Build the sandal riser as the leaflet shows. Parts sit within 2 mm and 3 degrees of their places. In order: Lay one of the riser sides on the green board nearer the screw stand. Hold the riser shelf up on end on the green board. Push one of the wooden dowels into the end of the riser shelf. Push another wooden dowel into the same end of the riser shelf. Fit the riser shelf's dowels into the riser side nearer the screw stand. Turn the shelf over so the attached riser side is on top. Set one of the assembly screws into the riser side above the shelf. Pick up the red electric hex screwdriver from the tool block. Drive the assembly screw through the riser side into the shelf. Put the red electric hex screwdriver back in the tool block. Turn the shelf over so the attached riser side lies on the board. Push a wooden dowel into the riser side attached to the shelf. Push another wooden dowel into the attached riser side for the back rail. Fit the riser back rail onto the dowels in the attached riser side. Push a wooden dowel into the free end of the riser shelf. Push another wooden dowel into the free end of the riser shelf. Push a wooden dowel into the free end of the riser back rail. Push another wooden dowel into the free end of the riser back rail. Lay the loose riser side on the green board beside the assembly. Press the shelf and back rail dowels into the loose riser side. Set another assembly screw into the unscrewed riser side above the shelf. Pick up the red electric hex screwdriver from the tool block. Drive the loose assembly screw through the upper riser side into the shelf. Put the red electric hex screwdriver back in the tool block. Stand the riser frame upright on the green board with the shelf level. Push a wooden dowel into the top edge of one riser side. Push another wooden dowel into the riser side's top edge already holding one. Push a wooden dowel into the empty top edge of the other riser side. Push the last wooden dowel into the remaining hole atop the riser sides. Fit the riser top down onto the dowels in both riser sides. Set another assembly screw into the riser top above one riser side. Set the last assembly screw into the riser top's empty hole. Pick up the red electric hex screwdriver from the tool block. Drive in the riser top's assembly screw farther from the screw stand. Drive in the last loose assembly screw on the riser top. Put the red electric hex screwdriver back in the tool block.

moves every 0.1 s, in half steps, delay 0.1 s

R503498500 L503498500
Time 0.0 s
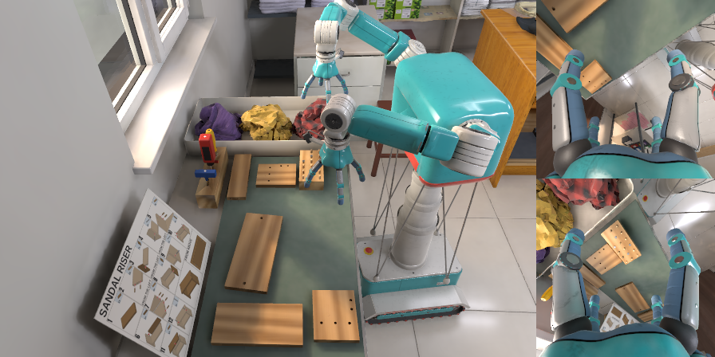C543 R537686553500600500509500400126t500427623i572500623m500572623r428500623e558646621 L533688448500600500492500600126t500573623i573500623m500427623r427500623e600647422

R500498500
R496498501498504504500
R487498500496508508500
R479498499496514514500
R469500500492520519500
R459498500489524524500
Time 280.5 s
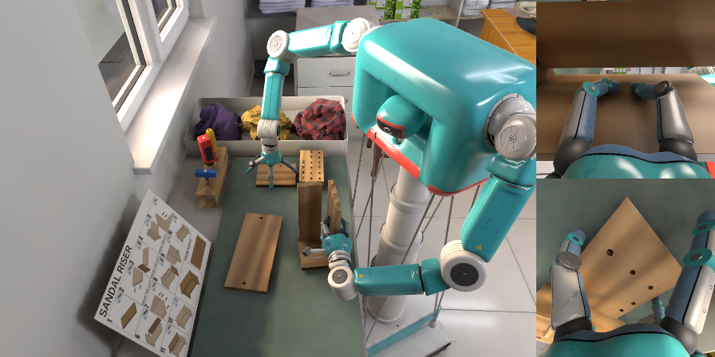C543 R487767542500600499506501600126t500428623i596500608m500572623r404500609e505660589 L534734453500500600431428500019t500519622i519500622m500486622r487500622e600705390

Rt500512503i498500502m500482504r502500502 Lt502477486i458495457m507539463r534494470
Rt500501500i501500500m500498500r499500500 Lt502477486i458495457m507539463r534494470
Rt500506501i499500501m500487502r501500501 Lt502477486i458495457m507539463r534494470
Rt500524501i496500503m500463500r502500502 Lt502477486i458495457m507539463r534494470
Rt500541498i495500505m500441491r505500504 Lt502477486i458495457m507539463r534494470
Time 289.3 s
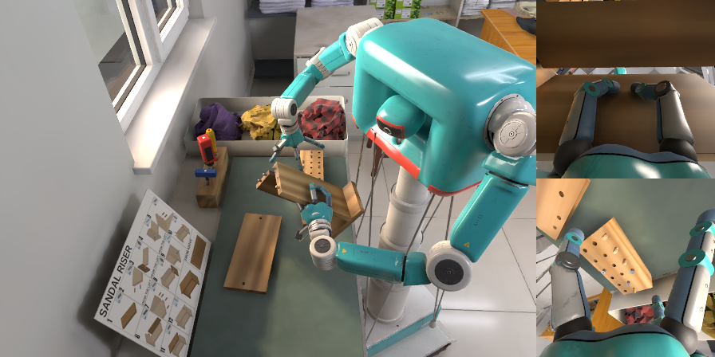C543 R510740542519598501488501599126t500427623i596500608m500573623r404500609e539684600 L519708463495491599402518496019t500519622i520500622m500486622r487500622e590700386

R456450616499498496500 L481478531508502434500t502477486i458495457m507539463r534493470
R456448616499496496500 L483484532508502434500t502477486i458495457m507539463r534493470
R453446613499496496500 L484488534508502434500t502477486i458495457m507539463r534493470
R449442609499496496500 L488492536507502432500t502477486i458495457m507539463r534493470
R443436598497492497500 L492498538507502432500t502477486i458495457m507539463r534493470
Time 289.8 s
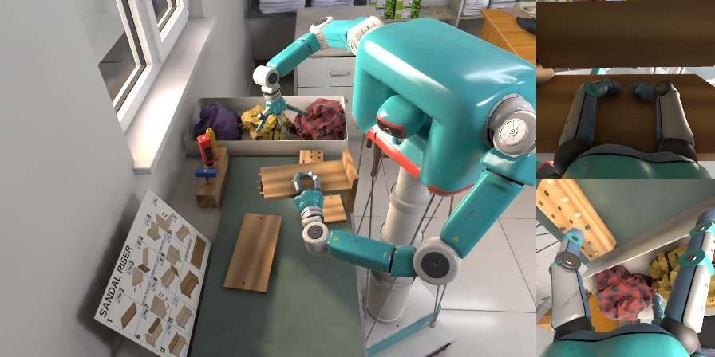C543 R498727573522597500485504599126t500427623i596500608m500573623r404500609e543661614 L513704472491489599430572501019t500519622i520500622m500486622r487500622e584697388

R438430582496488495500 L495502538507502432500t502477486i458495457m507539463r534493470
R439428539496486495500 L499506537507502432500t502477486i458495457m507539463r534493470
R444430489496482498500 L504512536507504432500t502477486i458495457m507539463r534493470
R457442437494478502500 L506518536507504432500t502477486i458495457m507539463r534493470
R472458399494478505500 L512522537506504431500t502477486i458495457m507539463r534493470
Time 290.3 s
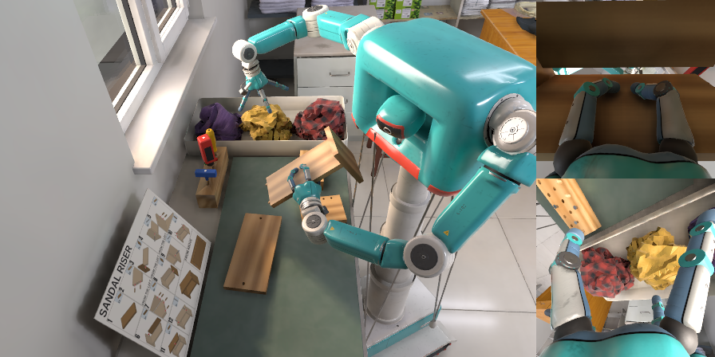C543 R482709583525597499472508596126t500427623i596500608m500573623r404500609e536649615 L513707482487491599485599507019t500519622i519500622m500486622r486500622e579695390

R487474376495478507500 L518526537506502431500t502477486i458495457m507539463r534493470
R496486369495478507500e436512459 L522530536504502432500t502477486i458495457m507539463r534493470
R504492365496478508500 L528536537502502433500t502477486i458495457m507539463r534493470
R506494366496478511500 L531542534502504433500t502477487i458495458m507539463r534493470
R511500365495476512500e438530440 L531544529504502442500t502477487i458495458m507539463r534493470
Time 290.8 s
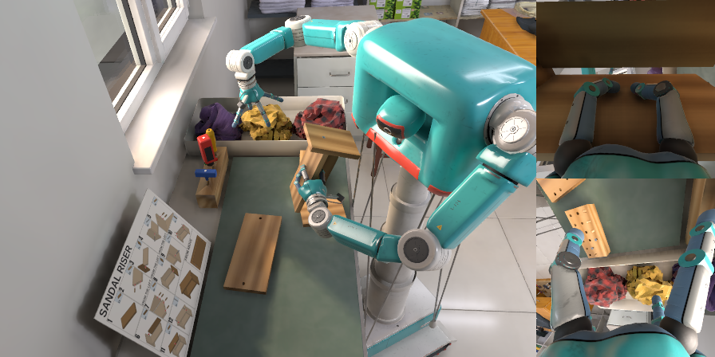C543 R479704549519598500452509587126t500427623i596500608m500573623r404500609e519653605 L518717492486497599545589509019t500519622i519500622m500486622r486500622e577695393

R513502368496472514500 L528542521503502456500t502477486i458495457m507539463r534493470
R517502372497468515500e439524426 L521534514500502472500t502477486i458495457m507539463r534493470
R520504383495466517500e448520427 L511520507501500486500t502477486i458495457m507539463r534493470
R517504411495468517500e465516441 L504508502t502477486i458495457m507539463r534493470
R514504442497474513500 Lt502477486i458495457m507539463r534493470
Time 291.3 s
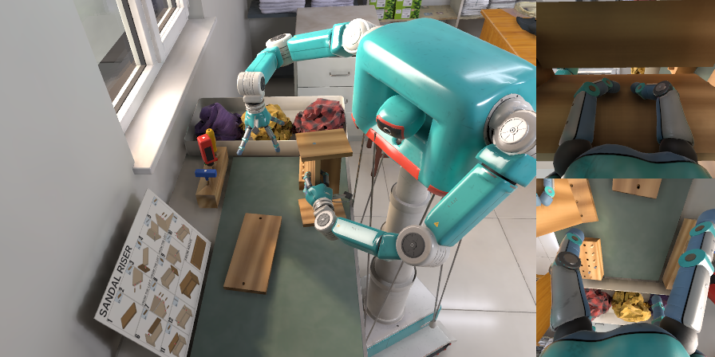C543 R482706516505600501429503570126t500427623i596500608m500573623r404500609e503661586 L522727496486500599569572510019t500519622i519500622m500486622r486500622e578697398

R510500471499486508500 L503494503499502498500t502477486i458495457m507539463r534493470
R505498491498494504500 L501494502t502477486i458495457m507539463r534493470
Lt502477486i458495457m507539463r534493470
L503496500502500499500t502477486i458495457m507539463r534493470
Lt502477486i458495457m507539463r534493470
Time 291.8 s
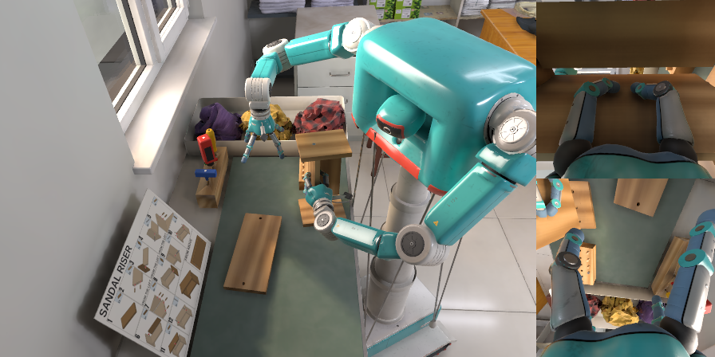C543 R484706510500600500422500563126t500427623i596500608m500573623r404500609e500663580 L522728496487500599569572509019t500519622i519500622m500486622r486500622e578696398

Lt502477486i458495457m507539463r534493470
L500494500t502477486i458495457m507539463r534493470
Ri498500501r501500501 Lt502477486i458495457m507539463r534493470
Ri493500506r507500506 Lt502477486i458495457m507539463r534493470
Ri485500510r515500511 Lt502477486i458495457m507539463r534493470
Ri480500512r521500513 Lt502477486i458495457m507539463r534493470
